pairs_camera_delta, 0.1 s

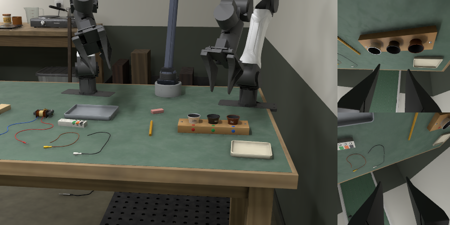R -198 -126 1205, 32 82 -47, 94 -32 8, 46. L 151 -68 1187, -30 92 -24, 86 16 -48, 50. Camera 417, 0 -95 -31

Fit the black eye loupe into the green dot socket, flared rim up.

R: position x=+0 y=+0 z=+0 | L: position x=+6 y=-13 z=+4 rotation rx=+0.1 ry=+0.0 rz=-0.1
